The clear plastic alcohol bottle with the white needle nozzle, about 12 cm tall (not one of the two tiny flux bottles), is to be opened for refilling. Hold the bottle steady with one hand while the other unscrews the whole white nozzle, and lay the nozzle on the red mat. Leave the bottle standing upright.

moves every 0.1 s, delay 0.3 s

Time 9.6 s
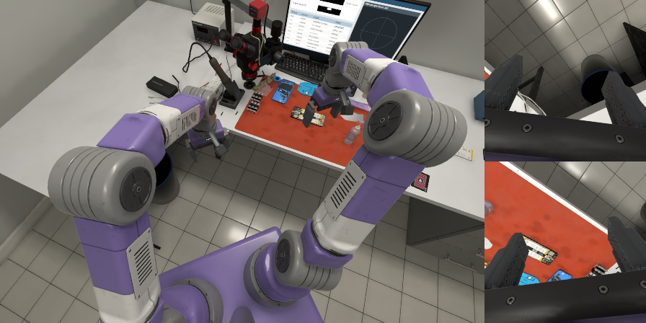C560 R566647374500600500407500464094e562565304 L477658350500600500407500464094e456567285

hold
R502501501500503500500 L503502502502497499500
R506503503500508500497 L509505505504492498500
R512505505500514500500 L516509508507485495500
R516506506501520500500 L522512512510480493500
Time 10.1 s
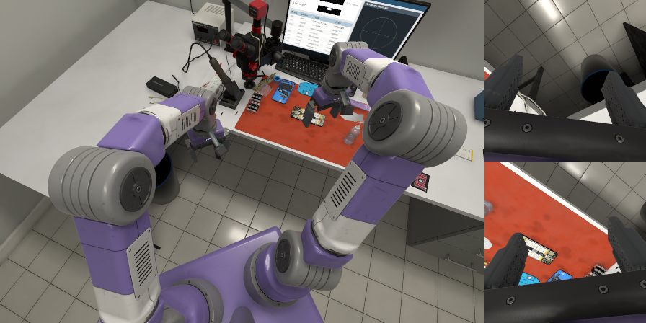C560 R566647375500600500406500465094e562565304 L477658350500600500407500464094e456567285

R519507508501525500497 L526514515512476491500
R521509509501528500495 L528515516512474488497
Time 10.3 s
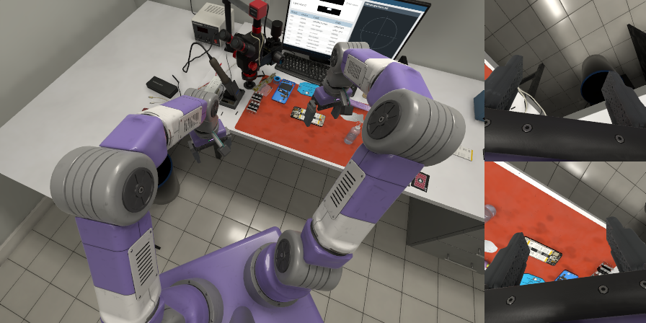C560 R568648375500600500404500472091e563565304 L479659351502600504410504456094e457567285

R523509510501530499500 L528516516512474486500
R523509510501530499497 L529515516512474485500
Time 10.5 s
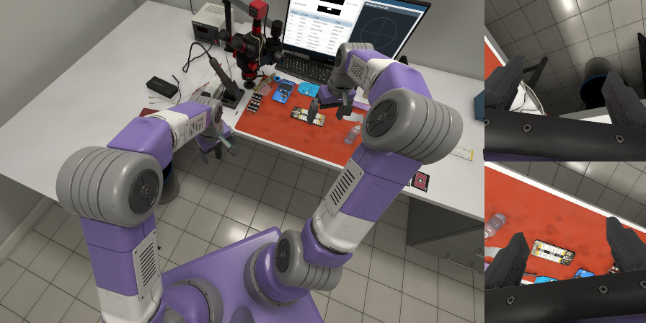C560 R572649377500600501401500489088e563566305 L485662354507599513419513443094e459567284

R523509509501530500500 L529515516511474483500
R523509509501531500497 L529515516510475482497
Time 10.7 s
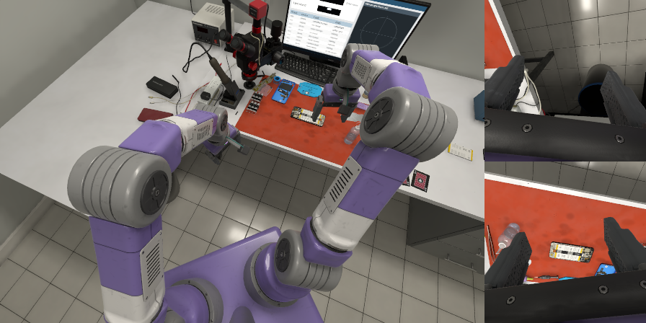C560 R576651379501600501401500511086e564568308 L491666358513596524434526430091e462567284

R523509510501531500500 L528515516509476481500
R523509510502530500497 L529514516508477479500
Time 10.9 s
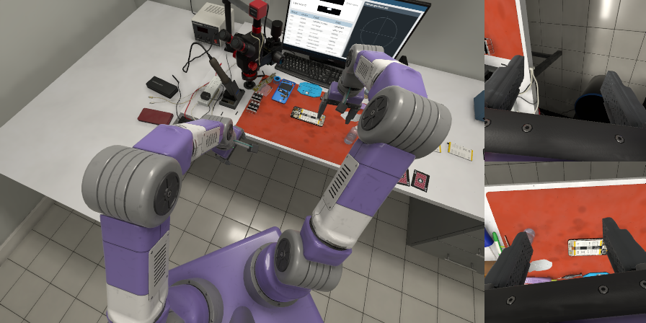C560 R581653381501600501406501533083e564570310 L497669361518592535453539421091e466568285

R523510509502530500500 L528514515508478478500
R523509509501530501497 L528514515508479477500
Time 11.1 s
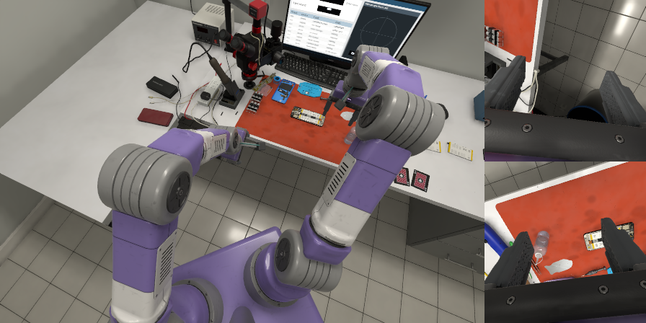C560 R586655383502600502416500555080e565572313 L504672364523586545475550417088e469570286

R523509510501530501500 L528514515507481475500
R523510510502530500497 L529513516506482474497
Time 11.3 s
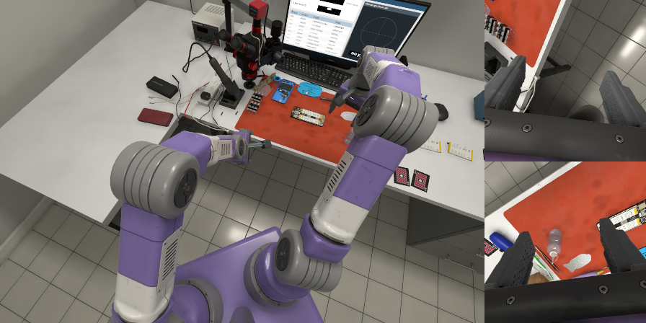C560 R592657385502600503431499572077e566575316 L510675368528579554498557418088e471573289

R522511509502530500500 L529512516506483473500e488539529
R522511509502530501500 L529512515506485472495e491544528
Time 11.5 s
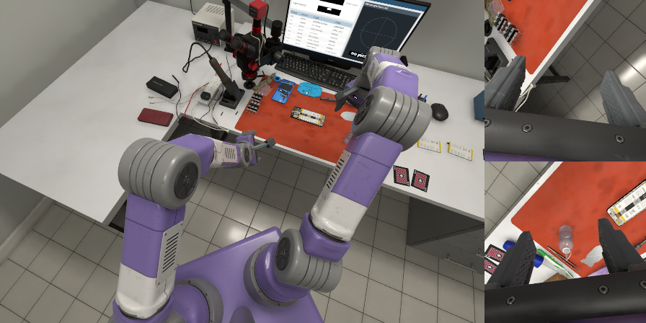C560 R597659387502600503450499586074e567578319 L516679371532571563521560422088e470578294

R522511509502530501500 L528513515505486471500
R522512510502530501495 L527513516505487471500
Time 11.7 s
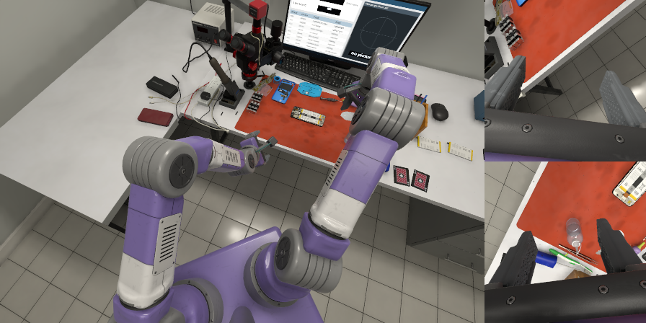C560 R602661389502600504471497596071e568581322 L523682374536562570543556429088e467585301

R521513509501530501500 L525514516505489470500
R521513509501530501497 L525515517504491469500
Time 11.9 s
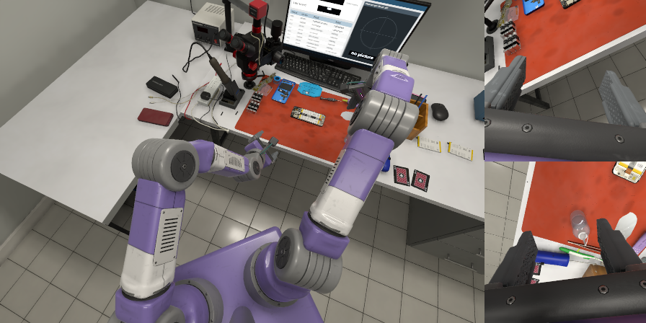C560 R607664391502600504493496600071e569586324 L529684377539551577562547437083e465594307

R518513508502527501500 L522516518504493471500
R516512506502523500497 L519517518504495476497
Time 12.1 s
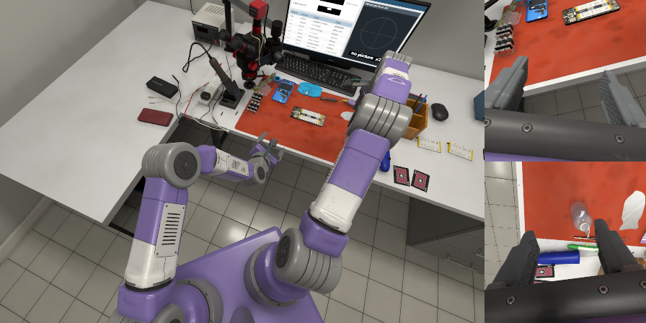C560 R612666393503600505516495599066e571590327 L535687380541540582577534445083e464605312

R513511505501516500500 L515517516503498484500e511543499
R512511505501508500500 L511517515e515527497
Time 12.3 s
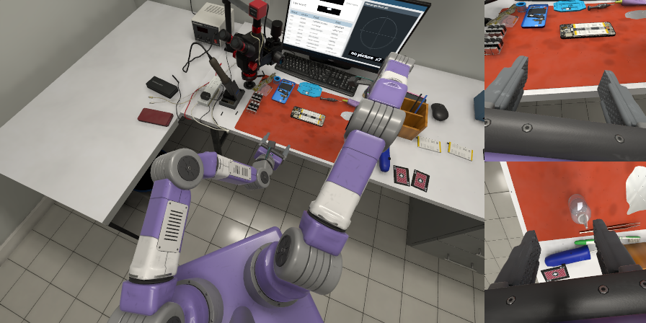C560 R616669395503600505538494592063e572597330 L540691384543528586586516451083e463619315

R508508503 L507512510
R504503501 L503506504
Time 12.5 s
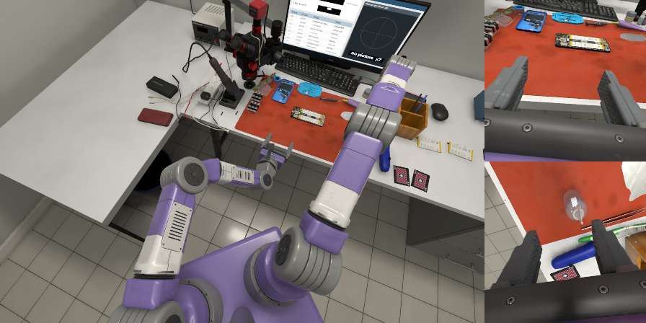C560 R619672396504600506552493585060e574601331 L544695388544519588589502455083e464632316

R500500500 L500501501500500500500
L500500500
